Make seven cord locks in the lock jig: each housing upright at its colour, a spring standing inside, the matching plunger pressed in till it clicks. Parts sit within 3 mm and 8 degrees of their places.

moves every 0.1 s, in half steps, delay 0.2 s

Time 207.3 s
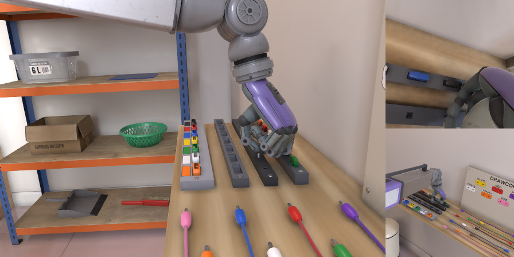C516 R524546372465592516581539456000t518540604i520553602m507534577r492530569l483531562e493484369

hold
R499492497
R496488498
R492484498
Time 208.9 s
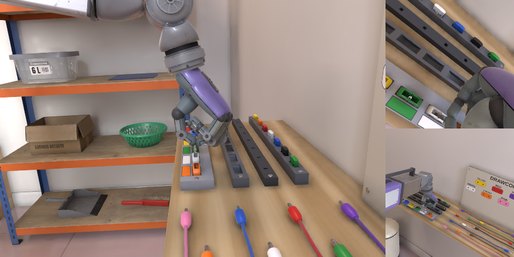C516 R497541370462592500592538493000t518540604i520553602m507534577r492530569l483531562e466479364

R500504500
R500508500
R499508497
R498506495
R499502493
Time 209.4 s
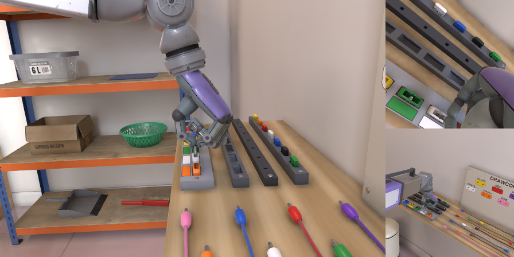C516 R497542370461592500592539493000t518540604i520553602m507534577r492530569l483531562e466479364

R498500495
R498498495
hold
hold
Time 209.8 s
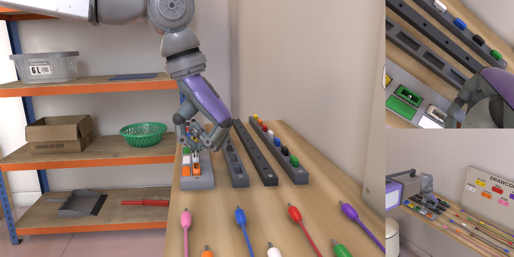C516 R497543369461592500592539493000t518540604i520553602m507534577r492530569l483531562e466480364

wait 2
R498498504
R499500511
R498502512
R498504508
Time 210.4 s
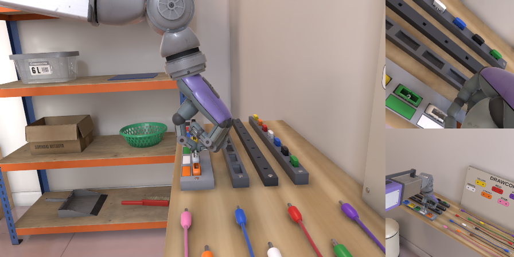C516 R497543369461592500592539493000t518540604i520553602m507534577r492530569l483531562e466480364

R498504504
R499504502
R498502499
R498502499
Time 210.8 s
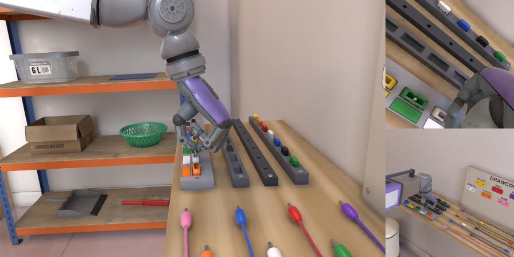C516 R497544371461592500592539493000t518540604i520553602m507534577r492530569l483531562e466481365

hold
hold
hold
Rt500502499i500499500r500500499
